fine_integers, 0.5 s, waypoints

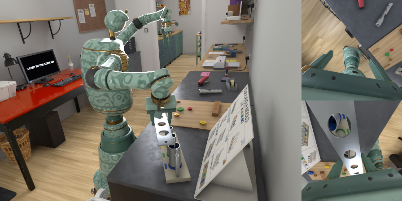R 181 -656 172, 6 37 -93, -98 18 1, 56. L 473 111 368, 0 0 -100, 0 -100 0, 110. Base. Camera -3 -1360 569, 19 90 -38, 97 -24 -8
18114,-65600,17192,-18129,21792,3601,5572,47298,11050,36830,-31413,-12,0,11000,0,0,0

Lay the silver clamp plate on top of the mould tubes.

21567,-66175,15823,-18149,21788,3614,4561,47392,11059,36791,-31416,-13,4,11000,1,-2,1
